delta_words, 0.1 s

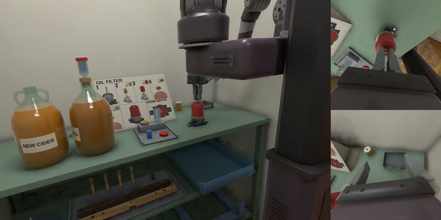R 283 151 1154, -54 59 60, 74 0 67, 94. L 158 211 931, 0 100 -1, 87 0 -50, 12. Base. Camera 361, -2 28 96, 100 6 0

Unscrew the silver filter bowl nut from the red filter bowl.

R left 12 down 9 near 31 tipnear 2 ccw 7 tipright 3 L left 8 up 20 near 2 tipaway 1 ccw 1 close 4 B500500500
